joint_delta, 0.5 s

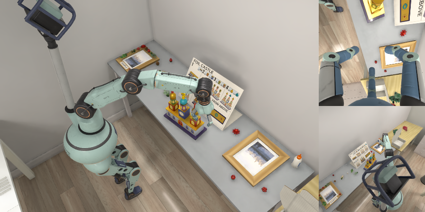R joints 47 45 46 9 82 -7, 453 -466 310, 5 2 -100, 76 -65 3, 70, tips 0 -43 147, 37 21 146, -37 22 146. Torso joints 272. Base. Camera -157 -1135 1474, 30 58 -75, 82 -56 -10

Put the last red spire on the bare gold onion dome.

R532570368502565498501t500500500i501501500m500500500 B500500500
